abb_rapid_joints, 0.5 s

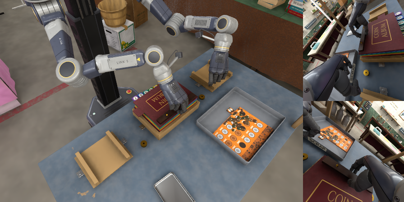R joints 10 69 -71 67 34 -74 54, 641 -16 99, 1 2 -100, 100 0 1, 23, tips 15 27 124, 24 65 126, 6 65 125, -10 43 56, -22 42 51. L joints 20 59 -23 55 50 -87 -50, 642 195 107, 0 0 -100, -58 82 0, 23, tips 17 -20 106, 16 -74 107, 6 -43 74, -10 -40 66, -22 -39 60. Torso joints 566. Base. Camera 928 -392 727, -48 40 -79, 66 75 -2
T_ROB_R: MoveAbsJ [10.4,69.4,-71.1,67.0,34.3,-73.6,53.9], vmax, fine, tool0;
T_ROB_R: g_MoveTo 22.8;
T_ROB_R: Set_thumb [15.1,26.9,124.2];
T_ROB_R: Set_index [23.9,64.7,125.5];
T_ROB_R: Set_middle [6.2,64.7,125.5];
T_ROB_R: Set_ring [-10.3,43.2,56.0];
T_ROB_R: Set_little [-21.9,42.0,50.5];
T_ROB_L: MoveAbsJ [20.0,59.0,-23.2,54.6,50.4,-87.1,-50.4], vmax, fine, tool0;
T_ROB_L: g_MoveTo 23.4;
T_ROB_L: Set_thumb [16.7,-20.0,106.5];
T_ROB_L: Set_index [16.5,-73.6,107.3];
T_ROB_L: Set_middle [6.4,-43.3,74.2];
T_ROB_L: Set_ring [-9.8,-40.3,66.3];
T_ROB_L: Set_little [-21.6,-39.4,59.6];
Set_torso [566.0];
Set_base [0.0,0.0,0.0];

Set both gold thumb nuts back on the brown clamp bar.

T_ROB_R: MoveAbsJ [10.3,69.3,-71.1,66.9,34.3,-73.4,53.9], vmax, fine, tool0;
T_ROB_R: g_MoveTo 38.5;
T_ROB_R: Set_thumb [15.1,19.3,124.1];
T_ROB_R: Set_index [23.9,73.4,125.4];
T_ROB_R: Set_middle [6.1,73.4,125.4];
T_ROB_R: Set_ring [-10.3,40.6,62.7];
T_ROB_R: Set_little [-21.0,39.4,57.3];
T_ROB_L: Set_thumb [16.6,-19.8,106.5];
T_ROB_L: Set_index [16.3,-73.6,107.0];
T_ROB_L: Set_middle [6.4,-43.3,74.7];
T_ROB_L: Set_ring [-9.8,-40.3,66.8];
T_ROB_L: Set_little [-21.0,-39.7,59.4];
